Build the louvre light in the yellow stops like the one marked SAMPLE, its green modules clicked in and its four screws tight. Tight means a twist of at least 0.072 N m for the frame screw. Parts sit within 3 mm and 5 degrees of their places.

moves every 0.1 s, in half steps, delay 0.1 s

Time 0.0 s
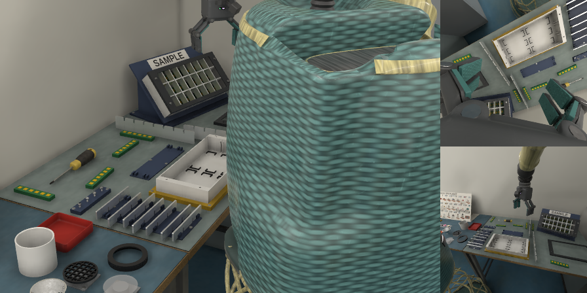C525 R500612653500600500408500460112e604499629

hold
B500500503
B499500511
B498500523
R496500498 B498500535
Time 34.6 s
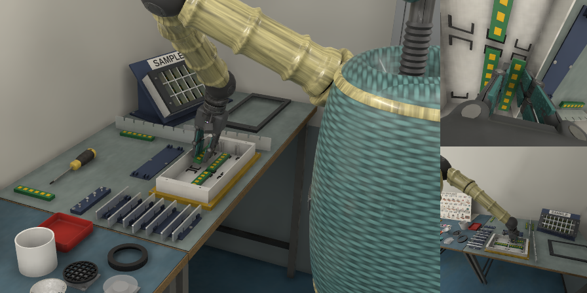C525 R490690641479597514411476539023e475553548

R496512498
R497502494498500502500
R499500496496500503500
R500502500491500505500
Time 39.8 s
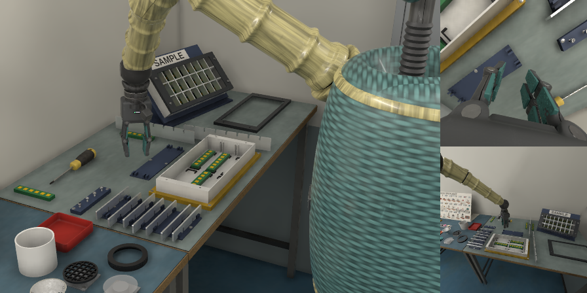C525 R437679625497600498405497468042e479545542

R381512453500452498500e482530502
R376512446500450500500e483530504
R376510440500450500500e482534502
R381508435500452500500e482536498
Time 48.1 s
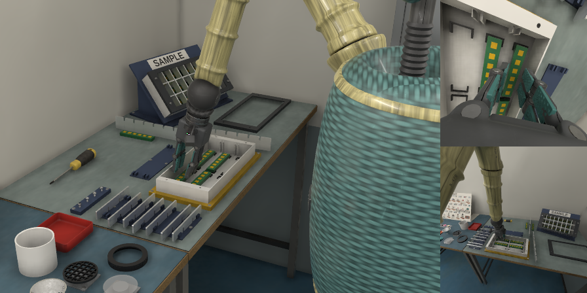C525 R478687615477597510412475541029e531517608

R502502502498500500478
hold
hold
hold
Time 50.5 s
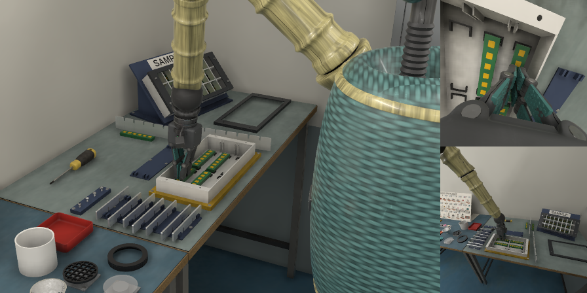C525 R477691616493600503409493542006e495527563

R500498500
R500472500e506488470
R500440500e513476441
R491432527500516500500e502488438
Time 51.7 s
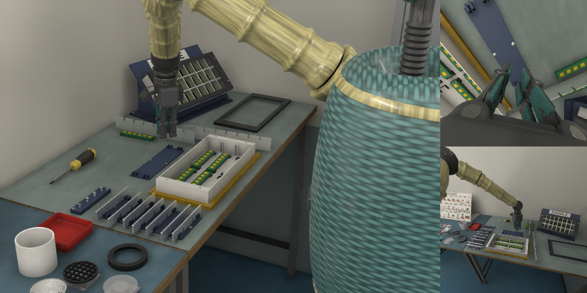C525 R460677661500600502477498597020e477551562

R457500620500570502500e476578578
R459502616500566502500e482576578
R463506606500560502500e490574579
R472514583500548502500
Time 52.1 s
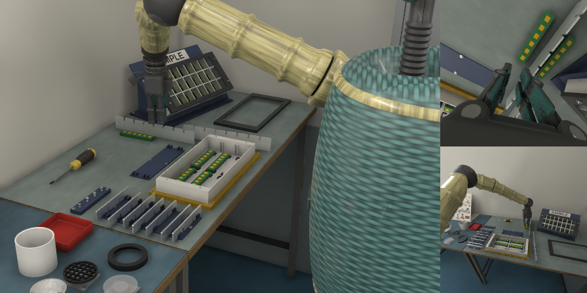C525 R451677686501600500527500596020e473569580

R481520552500532502500
R491514527502516502500
hold
R500500500
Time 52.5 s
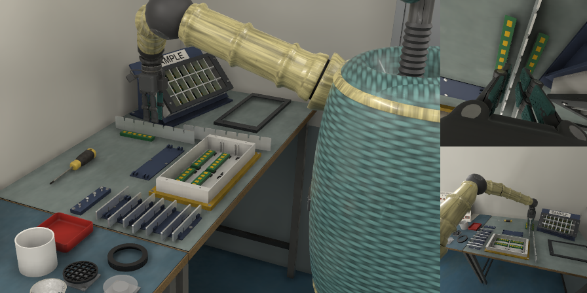C525 R448680694500600500541500591020e473575587

hold
R500500500500500500500
R500512500
R502528502
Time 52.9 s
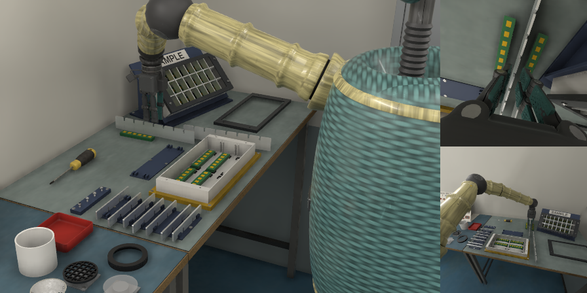C525 R448682694500600500541500591020e473575587

R502538502
R500538502
R500524500
R500508498
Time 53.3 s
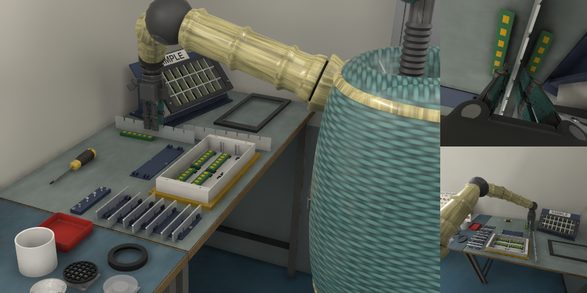C525 R448689695500600500541500591020e473579589

hold
R500498498500500500480
hold
hold
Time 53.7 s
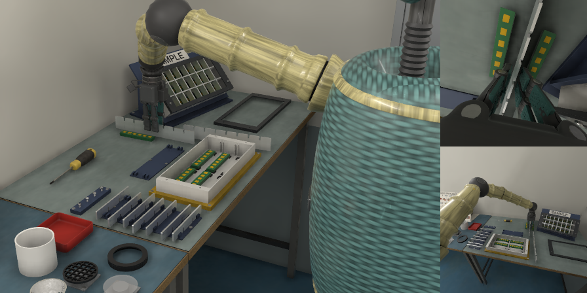C525 R448689695500600500541500591003e473579589

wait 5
R500498498
R500496496
hold
R500498498
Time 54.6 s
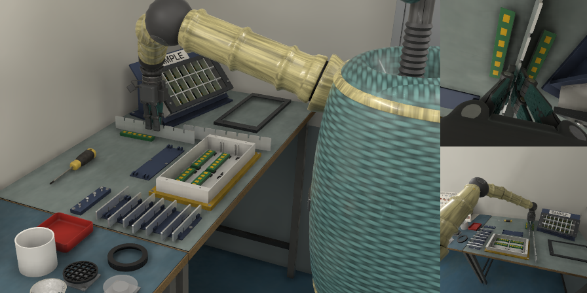C525 R448689694500600500541500591003e473579589

hold
hold
R500484498e497498492
R500460498
R508436487500492500500
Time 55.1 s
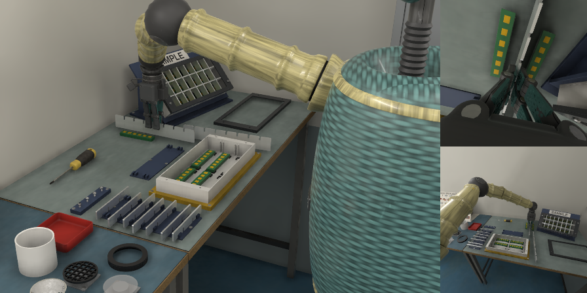C525 R448686694500600500541500591003e473578588

R520420470500480498500
R535432442500462498500e511426445
R553464412500442498500e513422431
R565490397500430498500e517420428
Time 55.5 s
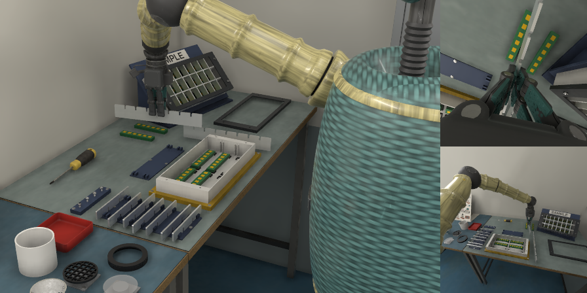C525 R456673682500600501513499599003e475561576

R568498394498428498500
R568498394499428496500
R566498391499426496500
R566500391498426498500e546420453
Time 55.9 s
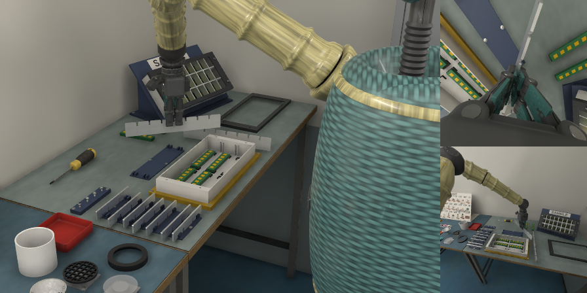C525 R471673659501600501459499591003e483543563

R566500391500426498500e552422458
R565500397500430498500e556424469
R560498403498434498500e559430479
R548502421498446498500
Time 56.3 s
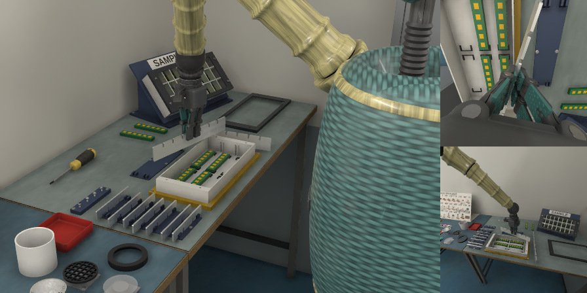C525 R485673637500600503418499557003e495525556

R533504446498462498500
R518504468498478498500
hold
R500500498
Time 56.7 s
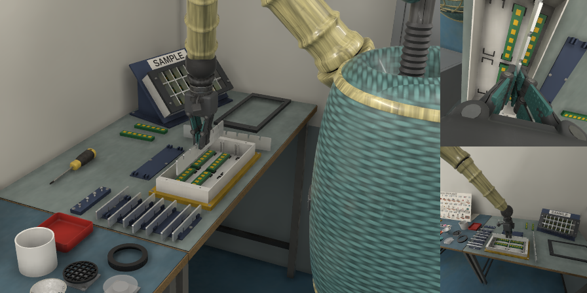C525 R490673629501600502409500541003e500520555

R500500500500500500500
hold
R500500498
R498502498502500498500
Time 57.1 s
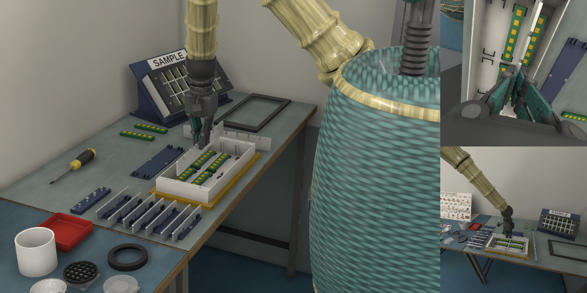C525 R490674629501600502409500541003e500520555

R498510498504500499500
R498520498
R500520498
R499510496
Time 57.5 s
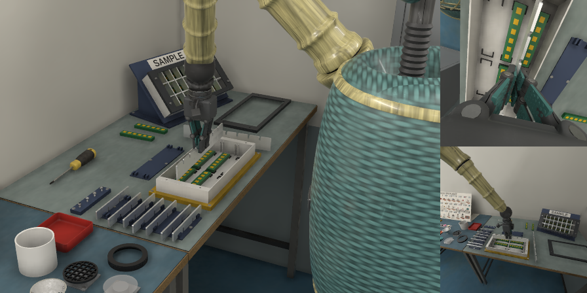C525 R489677629502600504409500541003e499522556

R499504496498500502500
R500508498494500503500
R502516502492500503500
R502520502
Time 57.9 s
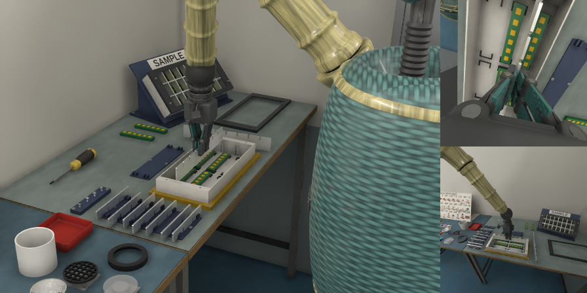C525 R489679629500600500409500541003e499522562

R500522500
R500526498
R500532500
R500534502
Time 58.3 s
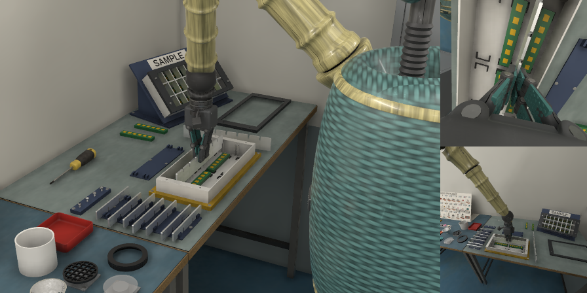C525 R489687629500600500409500541003e498525567

R500522500e494512519
R500506498e497504506
Re500502504
hold
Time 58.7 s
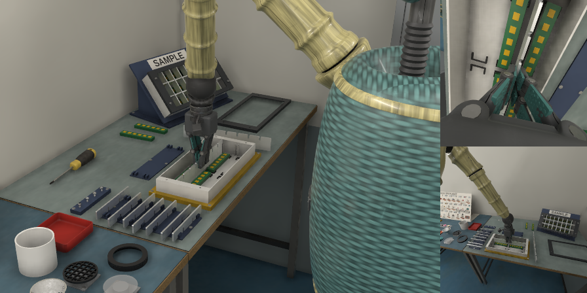C525 R489688629500600500409500541003e497526570

R500500500
hold
hold
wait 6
R500500500500500500510
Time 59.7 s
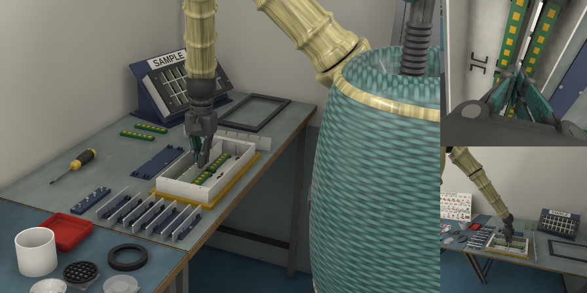C525 R489688629500600500409500541003e497526570

R500500500500500500507
hold
hold
R500490498
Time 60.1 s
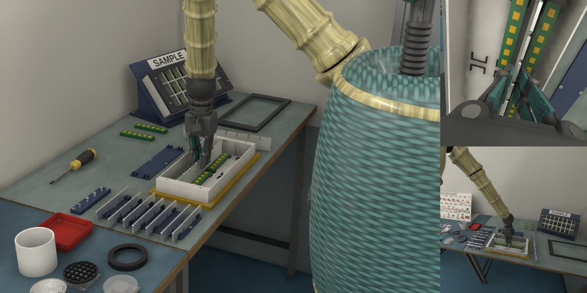C525 R489688629500600500409500541013e497526570

R500460498
R498430504500496500500
R486410516500486500500
R468414534500472500529
